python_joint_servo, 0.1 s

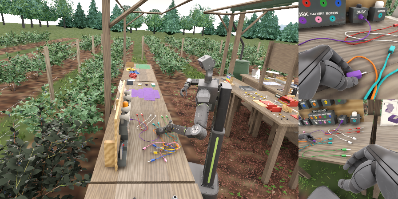R joints 102 118 -111 114 132 -72 -13, 268 -377 1022, -36 67 -66, 93 33 -17, 21, tips 12 23 105, 18 56 105, 3 57 105, -10 57 102, -23 58 92. L joints -7 55 -34 115 9 -26 94, 419 188 812, 19 -64 -74, -96 -28 0, 3, tips 14 -27 105, 13 -50 106, 5 -36 62, -8 -34 55, -18 -33 50. Torso joints 761. Base. Camera 108 1770 1739, 24 -90 -35, -96 -28 5
right.servo_j([1.788, 2.061, -1.940, 1.992, 2.300, -1.250, -0.230])
right.gripper.move(0.021)
right.move_thumb(0.012, 0.023, 0.105)
right.move_index(0.018, 0.056, 0.105)
right.move_middle(0.003, 0.057, 0.105)
right.move_ring(-0.010, 0.057, 0.102)
right.move_little(-0.023, 0.058, 0.092)
left.servo_j([-0.122, 0.961, -0.588, 2.016, 0.155, -0.449, 1.632])
left.gripper.move(0.003)
left.move_thumb(0.014, -0.027, 0.105)
left.move_index(0.013, -0.050, 0.106)
left.move_middle(0.005, -0.036, 0.062)
left.move_ring(-0.008, -0.034, 0.055)
left.move_little(-0.018, -0.033, 0.050)
torso.move(0.761)
base.move(0.000, 0.000, 0.000)

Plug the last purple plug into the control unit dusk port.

right.move_thumb(0.012, 0.022, 0.105)
left.servo_j([-0.121, 0.959, -0.589, 2.013, 0.154, -0.449, 1.631])
left.gripper.move(0.000)
left.move_thumb(0.015, -0.044, 0.099)
left.move_index(0.016, -0.034, 0.099)
left.move_middle(0.005, -0.036, 0.060)
left.move_ring(-0.008, -0.034, 0.052)
left.move_little(-0.018, -0.033, 0.048)
